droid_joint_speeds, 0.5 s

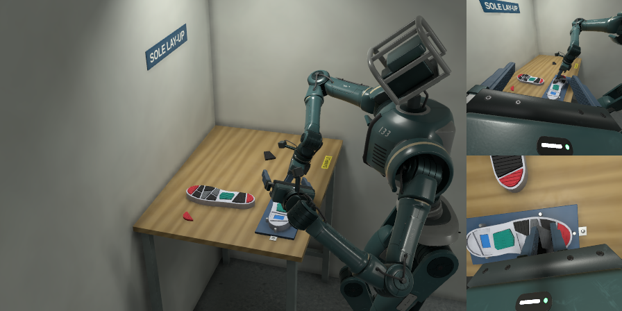R joints 93 49 -116 130 -130 75 101, 404 -193 74, 41 -9 -91, -18 -98 2, 25. L joints 23 46 5 109 -55 75 -65, 427 207 341, 18 -98 -7, -94 -15 -31, 110. Torso joints 411. Base. Camera 484 1578 1179, 6 -87 -49, -100 -5 -4

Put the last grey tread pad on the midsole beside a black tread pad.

[-0.08, -0.36, 0.06, -0.12, 0.02, 0.09, 0.20, 0.81, 0.00, 0.00, 0.00, 0.00, 0.00, 0.00, 0.00, 0.00, 0.000, 0.000, 0.000, 0.000]
